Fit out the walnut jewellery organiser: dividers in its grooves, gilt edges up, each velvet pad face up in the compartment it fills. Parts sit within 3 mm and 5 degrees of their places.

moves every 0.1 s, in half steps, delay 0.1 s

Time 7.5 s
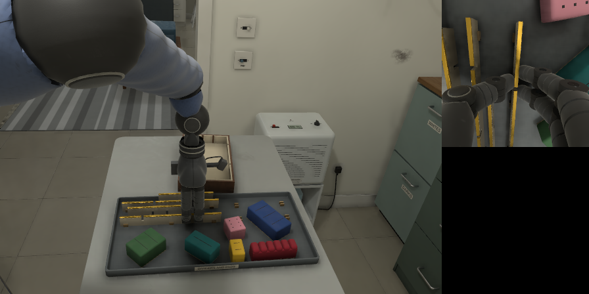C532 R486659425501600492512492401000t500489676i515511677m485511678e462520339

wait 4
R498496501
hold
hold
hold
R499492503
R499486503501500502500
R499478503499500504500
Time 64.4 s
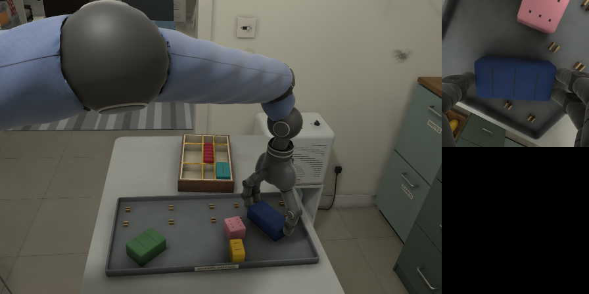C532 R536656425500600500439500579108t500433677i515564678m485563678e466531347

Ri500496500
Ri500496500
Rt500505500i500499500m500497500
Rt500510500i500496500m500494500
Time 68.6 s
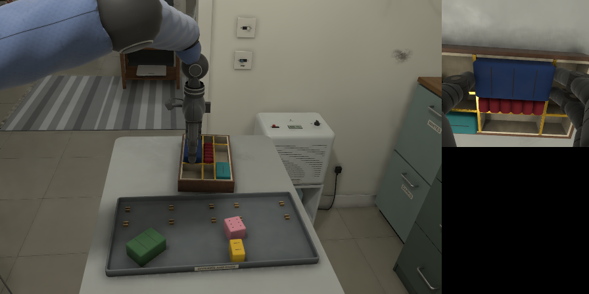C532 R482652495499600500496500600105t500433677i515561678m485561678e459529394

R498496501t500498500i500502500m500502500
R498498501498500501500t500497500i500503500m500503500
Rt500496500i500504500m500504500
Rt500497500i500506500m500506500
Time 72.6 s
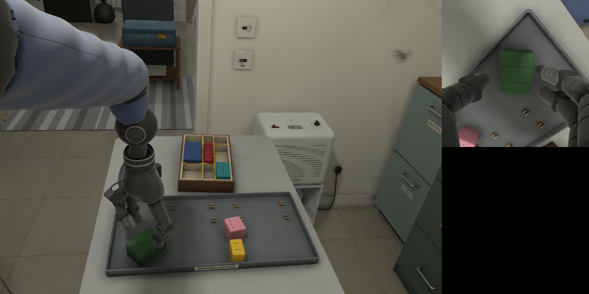C532 R461648398500600500424500565068t500454677i515544678m485544678e450513301

R497530503e520558489
R498528501e516548492
R498520501t500504500i500496500m500496500
R496512501t500505500i500495500m500495500
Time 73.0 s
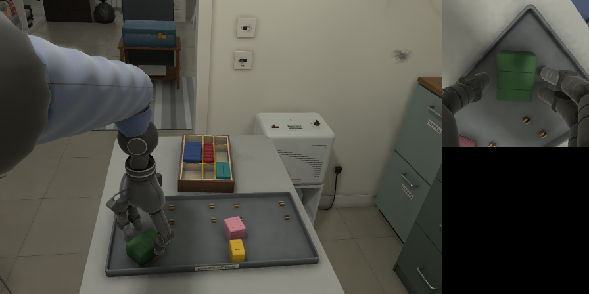C532 R462654398500600500424500565067t500454677i515544678m485544678e453521300

R496506501t500505500i500495500m500495500
Rt500505500i500495500m500495500
Rt500505500i500495500m500495500
Rt500505500i500495500m500495500
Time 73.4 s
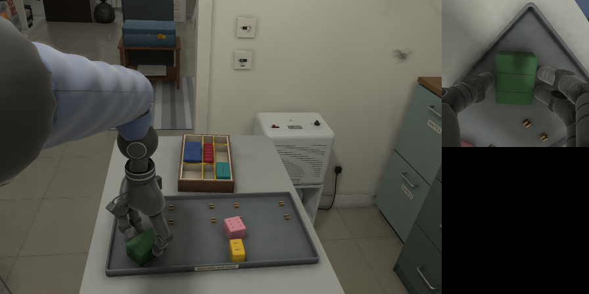C532 R461655398500600500424500565055t500460677i515538678m485538678e454522301

Rt500501500i500499500m500500501
Rt500505499i500497500m500497500
Rt500510498i500494499m500493499
Rt500513497i500491498m500490498
hold
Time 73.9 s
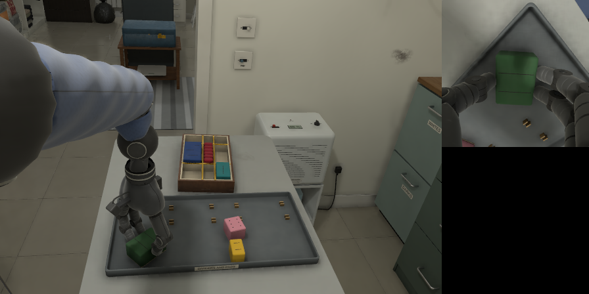C532 R461655398500600500424500565051t500463677i515537678m485537678e454522301

R496496501t500513497i500489498m500489498
R496486501
R498470501
R498446501i500490498
R497426505
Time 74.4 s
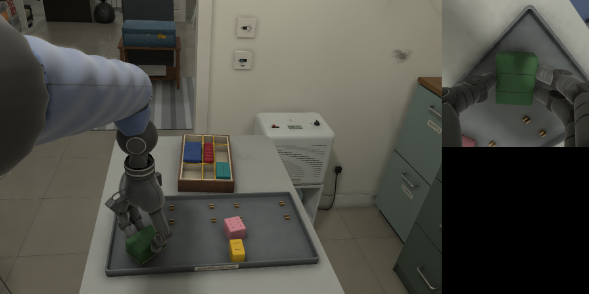C532 R461650398500600500424500565051t500463677i515536678m485536678e452520299

R503418522498496501500e485458507
R509424541498488501500e492454532
R520450573498478501500e509464565
R528478598500470500500e524480591
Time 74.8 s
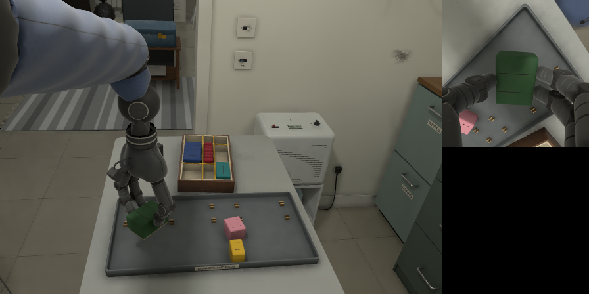C532 R463636404500600500420500560051t500463677i515536678m485536678e450512302

R532494610501468502500e530492604
R532496610500466500500e526496605
R531496608500466500500e522498604
R531498608502466499500e517500604
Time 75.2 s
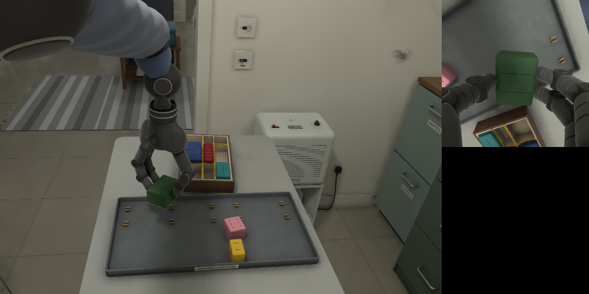C532 R470635427499600499408499539051t500463677i515536678m485536678e455508324

R532496610502466499500
R532496610501466497500
R532496610501466497500
R530500606502468499500e501506605
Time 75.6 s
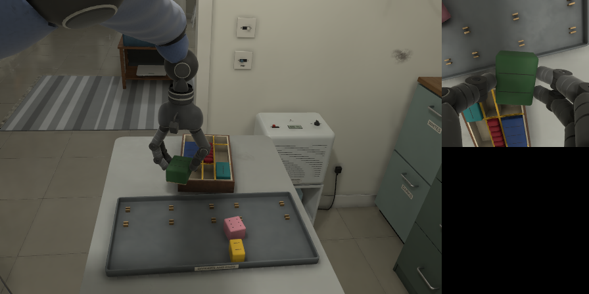C532 R477635450499600499401499515051t500463677i515536678m485536678e457508348

R525510591502474499500
R520520573501480497500
R513526546
R506524523
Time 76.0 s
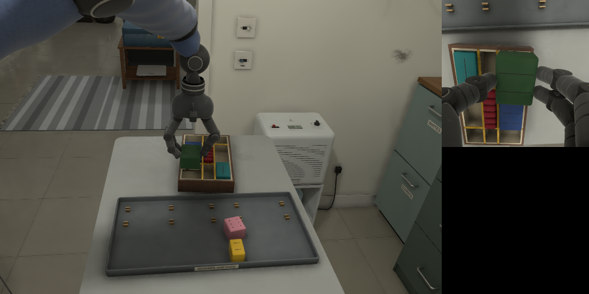C532 R483638468498600499400498497051t500463677i515536678m485536678e457509368

R500512506501500497500
hold
hold
hold
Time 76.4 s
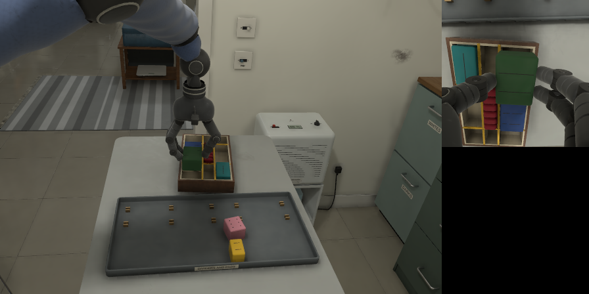C532 R483641470499600500400499496051t500463677i515536678m485536678e458512371

R498506501
R497516499502500499500
R497524499
R497526499
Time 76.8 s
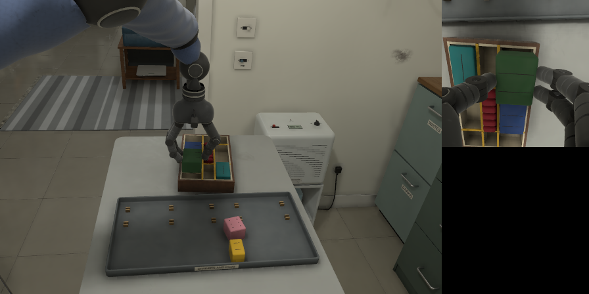C532 R483643470499600500400499496051t500463677i515536678m485536678e459513371

R498530501
R499530503
R499526503
R496520501t500509498i500492499m500492498e503514510
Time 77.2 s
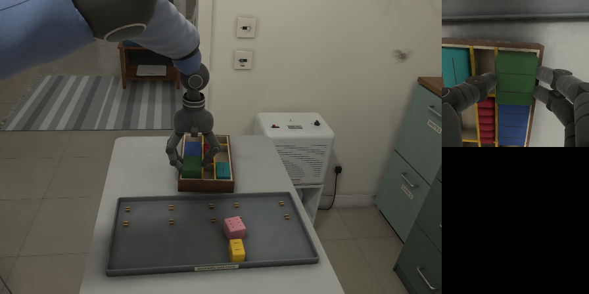C532 R483650470499600501400499496051t500463677i515536678m485536678e460518371

R496510499t500503500i500497500m500497500
R496500501t500499500i500501500m500501500
Rt500498500i500502500m500502500
Rt500497500i500504500m500504500
Rt500497500i500505500m500505500
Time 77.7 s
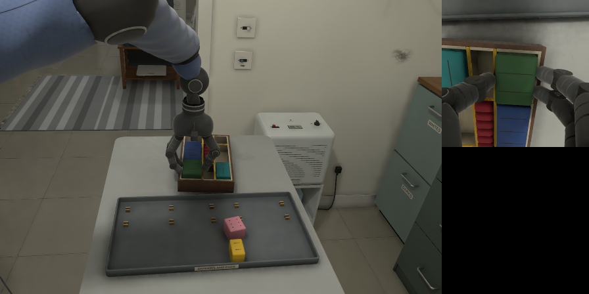C532 R483652470499600501400499496054t500460677i515537678m485537678e461519372

Rt500497500i500506500m500505500
Ri500505500m500505500
Ri500502500
Rm500501500
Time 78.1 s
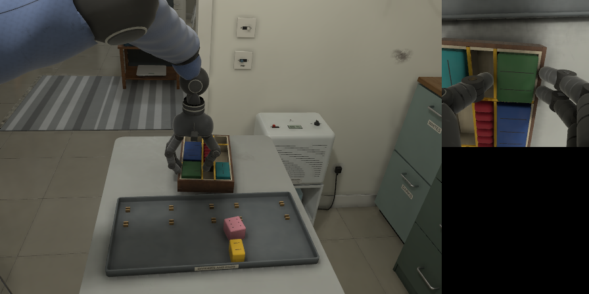C532 R483653470499600501400499496062t500457677i515543678m485542678e461519372

Ri500499500m500499500
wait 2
R498484501i500499500
R499466498t500505500i500496500m500496500
R503442489i500489500m500489500
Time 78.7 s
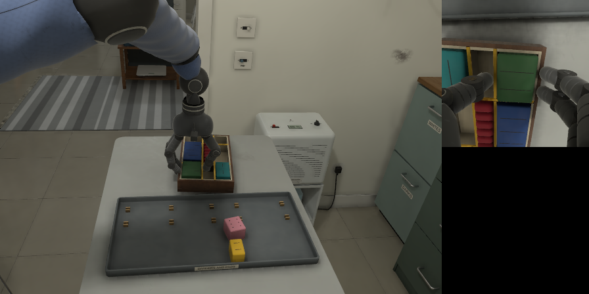C532 R483652470499600501400499496063t500457677i515542678m485542678e460518372

R509430470498498501500t500506500m500495500
R524444438t500506500i500495500m500495500e493466446
R535472408500496500500t500502500e498480425
R545490393500494500500t500506498i500497499m500494499e501492413
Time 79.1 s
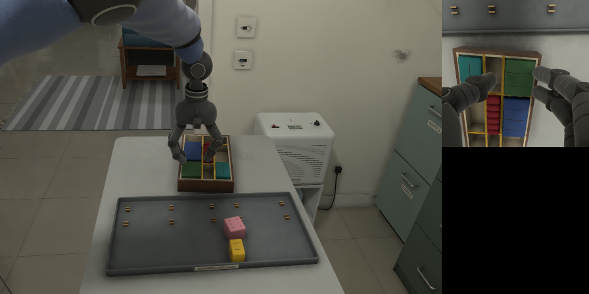C532 R486640462499600500400499495048t500464677i515533678m485535678e458511364

R545496388t500503499i500498499m500498499e499496414
R544496391498496501500t500507499i500495499m500496499
R542496391497496499500t500501500i500499500m500499500e504520410
R542498390499496498500t500498501i500501501m500500501e506534403
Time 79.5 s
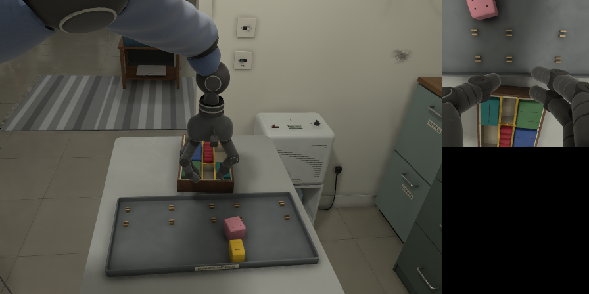C532 R496639439499600501400499492040t500469676i515531677m485531677e458508344

R543500387500496500500
R544498389498496501500
R541498394497496499500
R537512408497496499500e496528436
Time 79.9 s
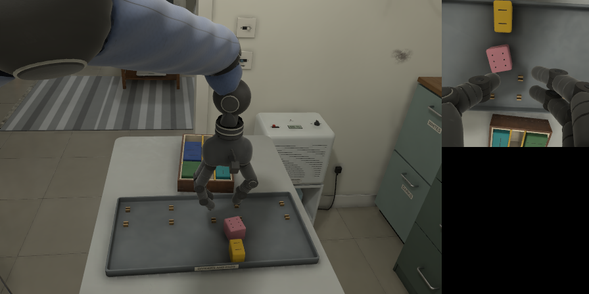C532 R506639415499600501401499489041t500467677i515531678m485531678e457513324

R531526422e505548444
R519534450
R509526476
R500512494
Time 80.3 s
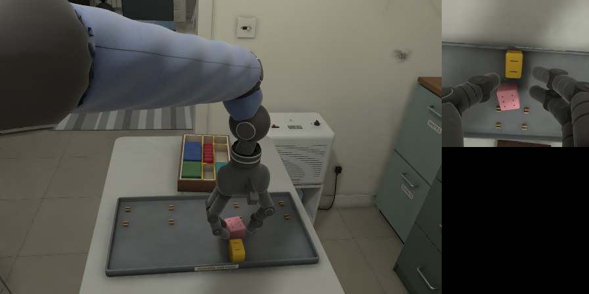C532 R514644398499600500401500487042t500467677i515531678m485531678e457519312

hold
R496496501
hold
R498500501
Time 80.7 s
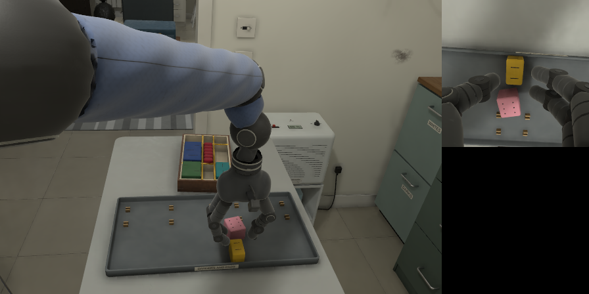C532 R514646397500600500401500487042t500467677i515531678m485531678e457520311

R499508503
R499516503
R499526503
R499532503
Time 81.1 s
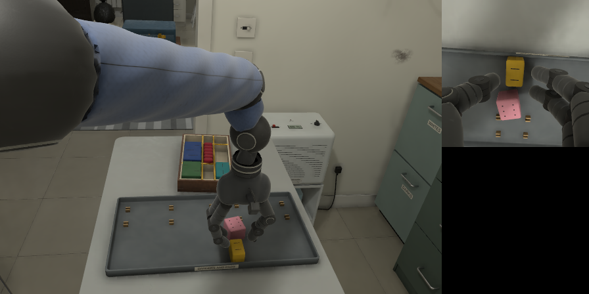C532 R514649397500600500401500487042t500467677i515531678m485531678e458523312

R496530501
R496522501t500505500i500496500m500495500
R498510501i500495500
R498504501t500505500i500495500m500494500
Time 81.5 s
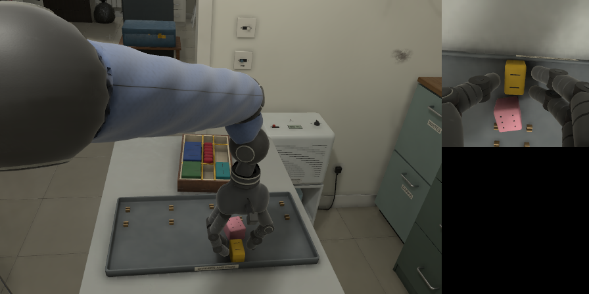C532 R514655397500600500401500487040t500468677i515531678m485530678e459526312

Rt500505500i500495500m500494500
Rt500505500i500495500m500494500
Rt500505500i500495500m500494500
Rt500502499i500499499m500498499
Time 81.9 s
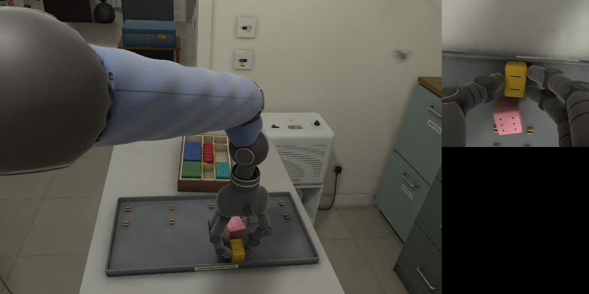C532 R514656397500600500401500487027t500474677i515524678m485524679e459526312

Rt500507497i500496498m500495497
Rt500511496i500492497m500492497
Rt500512496i500491498m500490497
hold
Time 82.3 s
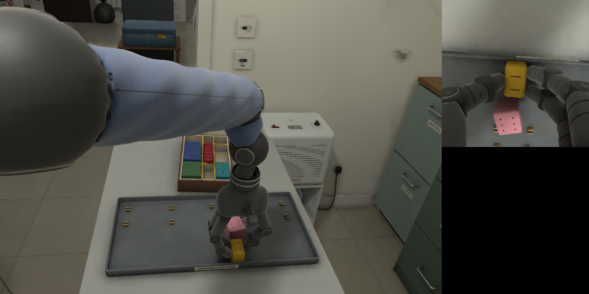C532 R514656397500600500401500487026t500475676i515524678m485523678e459526312

hold
R499484503i500492497
R499466503
R496440501e489470499
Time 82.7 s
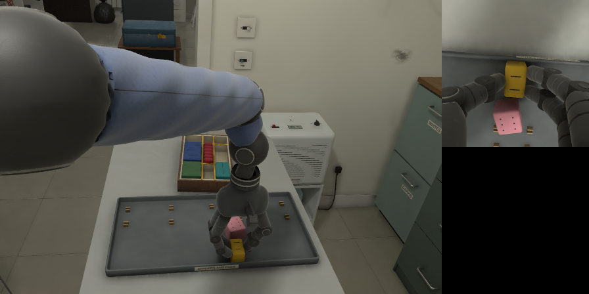C532 R514655397500600500401500487025t500476676i515523678m485523678e459526312

R496420506e485460501
R492414526e489460516
R489424550
R485452583
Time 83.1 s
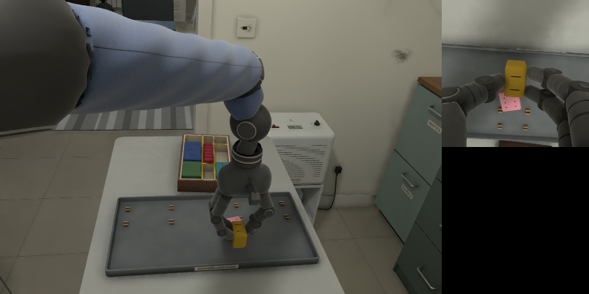C532 R514640399500600500401500487025t500476676i515523678m485523678e456517312

R482480607500502500500
R480496618500504500500e523504596
R478498621e518502599
R476496619500502500500e516506600
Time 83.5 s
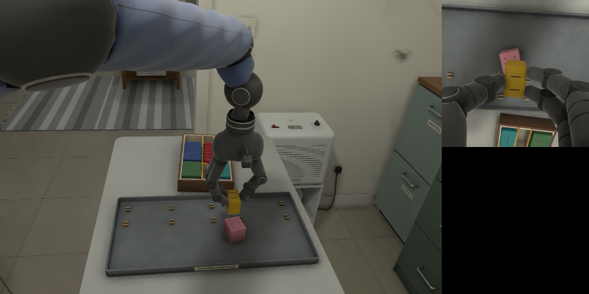C532 R510635419500600500401500488025t500476676i515523678m485523678e459515328

R475498618500502500500e513512599
R478496619502504499500e510512600
R478498619
R478498619500502500500
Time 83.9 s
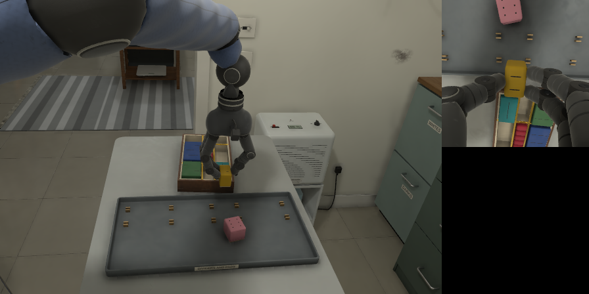C532 R506634445500600500400499490025t500476676i515523678m485523678e461515350

R478496621500502500500
R478496621502504499500
R478498619e487516609
R477498617500502500500
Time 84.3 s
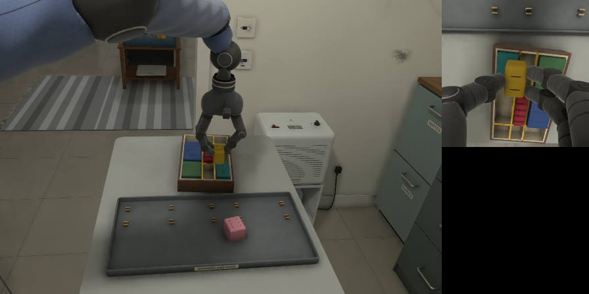C532 R501635474499600500400499493025t500476676i515523678m485523678e459519379

R478496619499502498500
R476496619501504497500
R477500617
R481510603502502499500
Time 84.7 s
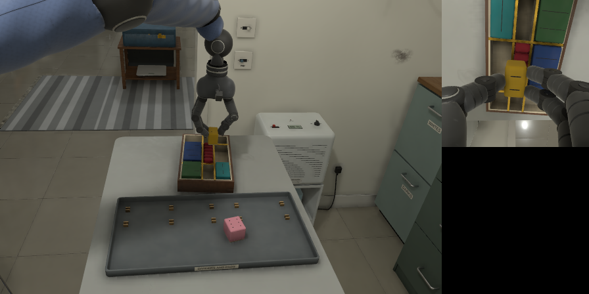C532 R497634496499600499400499495025t500476676i515523678m485523678e455522398

R482520588
R489526556
R493524530
R497512509
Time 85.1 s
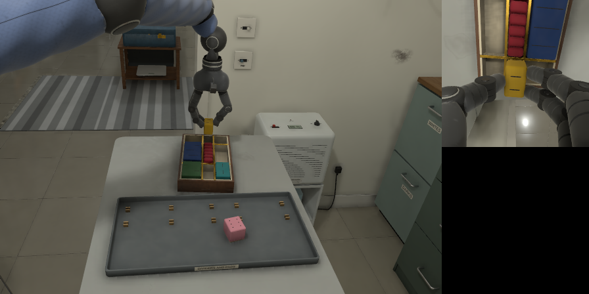C532 R494639515498600499400498496025t500476676i515523678m485523678e448529417

hold
hold
hold
hold
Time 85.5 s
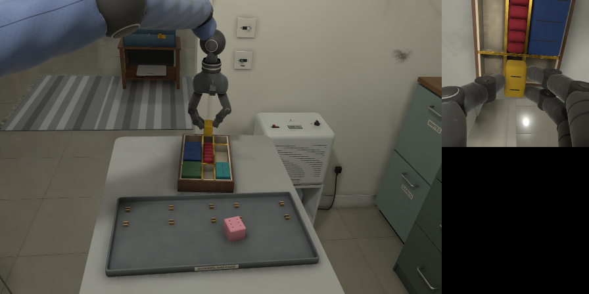C532 R494640516499600500400499496025t500476676i515523678m485523678e448530418

R499498498
hold
hold
hold
R498508501
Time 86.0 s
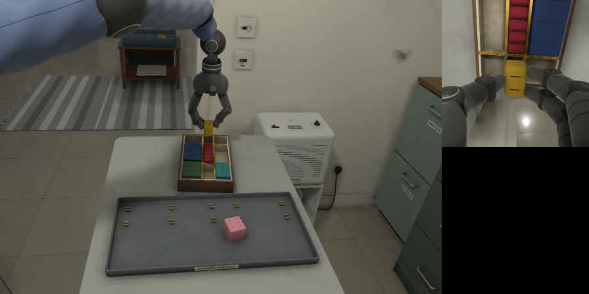C532 R494640516499600500400499496025t500476676i515523678m485523678e448530418

R499518503
R499526503
R499528503e498520513
R498530501500498500500
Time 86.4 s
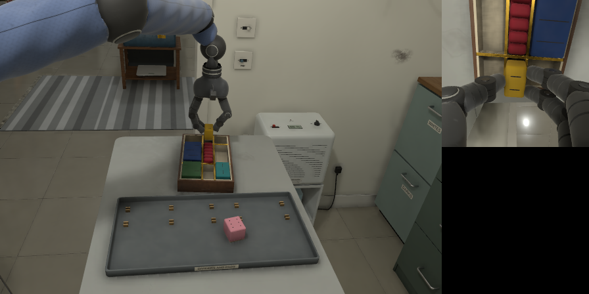C532 R494645516499600500400499496025t500476676i515523678m485523678e449532418

R497532499
R497528499
R498524501t500509497i500494498m500493498
R498512501t500503499i500498499m500498499
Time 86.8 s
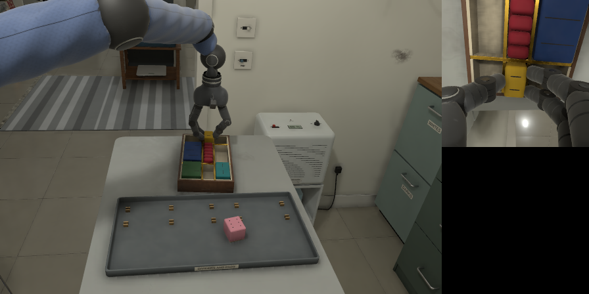C532 R494652516499600500400499495025t500475676i515523678m485523678e449536419

Rt500499500i500501500m500501500
Rt500498500i500502500m500502500
Rt500497500i500503500m500504500
Rt500497499i500504500m500505500
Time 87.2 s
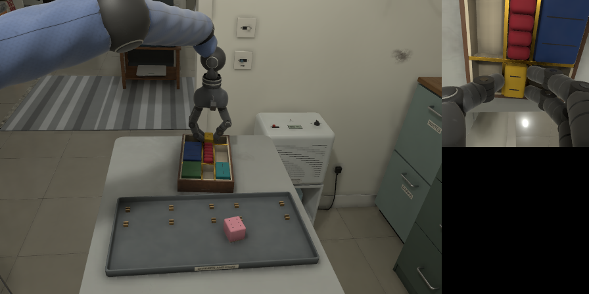C532 R495653516499600500400499495028t500473677i515524677m485524677e450537419

Rt500497500i500504501m500505501
hold
hold
hold
hold
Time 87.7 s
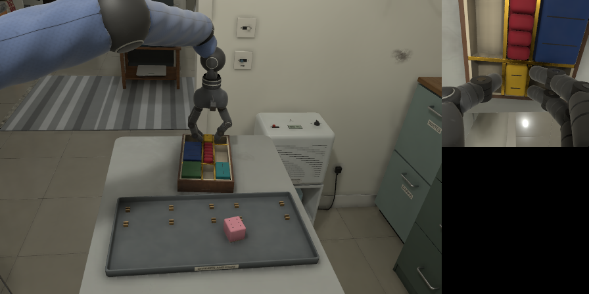C532 R494653516499600500400499495036t500470677i515528678m485529678e450537419

R498484501
R497468499500502500500t500496500i500504500m500504500
R498442488500506500500t500488500i500512500m500512500
R503430470500512500500
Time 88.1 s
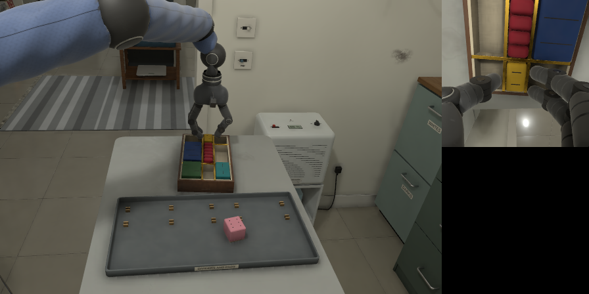C532 R494649516499600500400499496041t500468677i515531678m485531678e449535419

R510444434500524500500e522464438
R514470403500534500500e530462412
R519490384500542500500e535474396
R520496382501544502500e538492391
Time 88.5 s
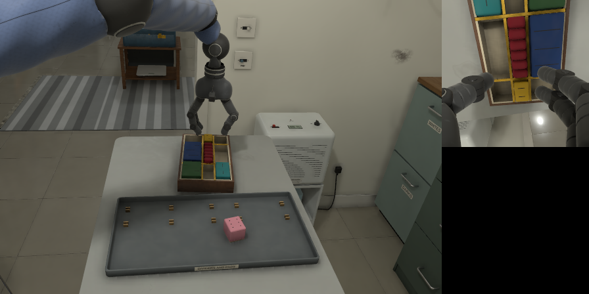C532 R497639500500600500401500516060t500458677i515540678m485540678e454526404

R519498384501544502500
R519498384498544501500
R519498384498544501500e523506398
R519498384498542501500e509482406
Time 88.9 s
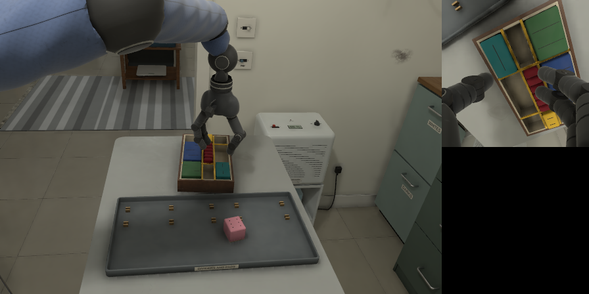C532 R502639475500600501412500547060t500458677i515540678m485541678e461524379

R519498384498542501500e504480408
R517494385498544501500e506496403
R519498384498544501500e507512399
R521498384500544500500e503512400
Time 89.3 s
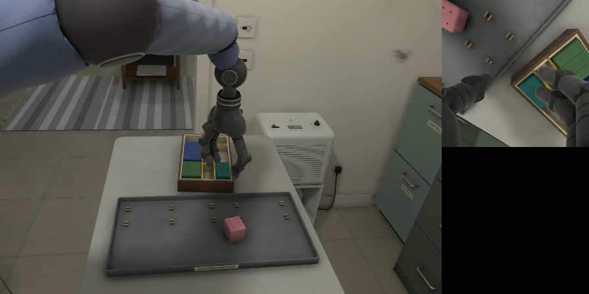C532 R507639450500600501432500573060t500458677i515540678m485541678e463521356

R519498384498542501500
R518498387498542501500
R514512403498534501500
R511528423498524501500e498524444
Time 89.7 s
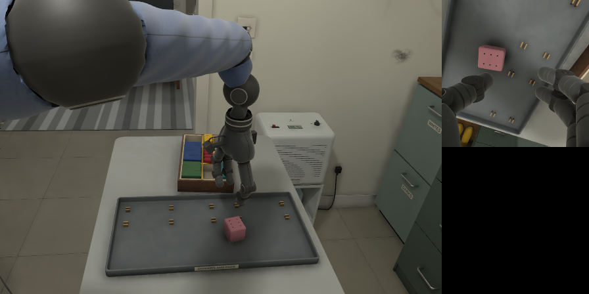C532 R512640425500600501458500591060t500458677i515540678m485541678e463523333

R508532453498512501500
R503526478
R499514492
hold
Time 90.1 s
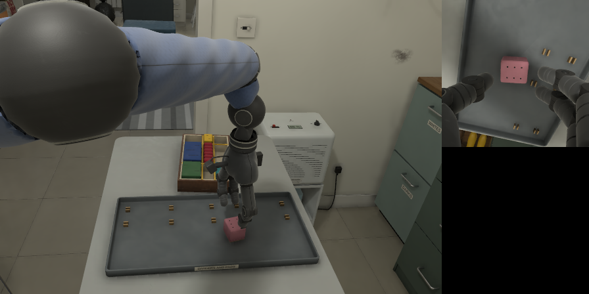C532 R513646416500600500465500594060t500458677i515540678m485541678e463527325

hold
hold
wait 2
R497496503
R497496505
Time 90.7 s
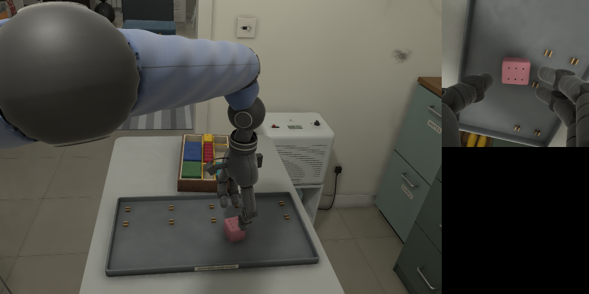C532 R513646415500600500465500594060t500458677i515540678m485541678e463527324

hold
hold
hold
R498506501
R498518501
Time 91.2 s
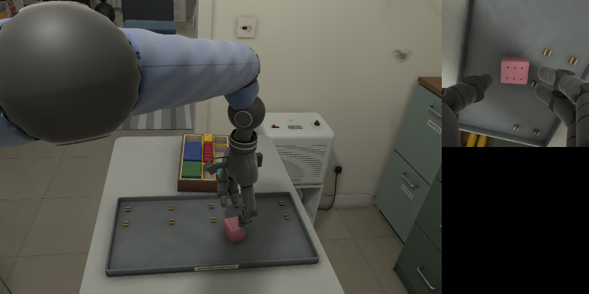C532 R513646416500600500465500594060t500458677i515540678m485541678e463527325

R497528499
R498530501
R498528501
R496522501t500504500i500496500m500495500
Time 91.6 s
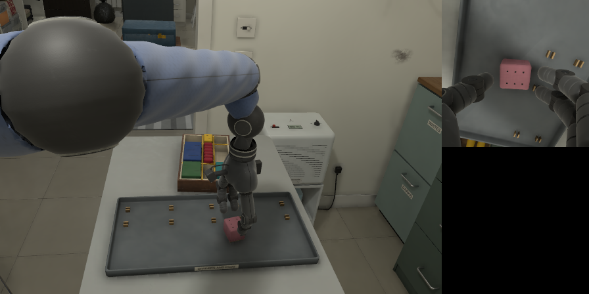C532 R513652416500600500465500594060t500458677i515540678m485541678e464531325

R496512501t500505500i500495500
Rt500505500i500495500m500495500
R498498501t500505500i500495500m500495500
Rt500505500i500495500m500494500
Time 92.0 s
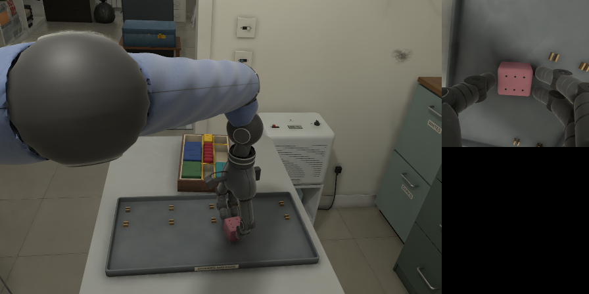C532 R513656416500600500465500594051t500462677i515536678m485536678e464533325

Rt500505500i500495500m500494500
Rt500501500i500499500m500499500
Rt500505499i500496499m500496499
Rt500510497i500493498m500493498
Rt500513496i500491497m500491497
